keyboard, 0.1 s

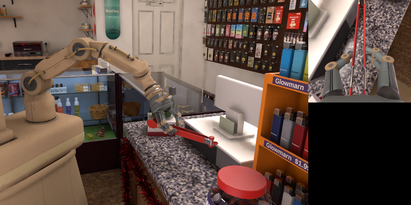R 72 318 791, 51 75 -42, -67 5 -74, 23, tips 0 -20 121, 10 18 122, -10 18 122. Camera 423, 0 28 96, 100 -1 0

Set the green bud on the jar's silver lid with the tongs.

> d1 r19 w9 l1 x15
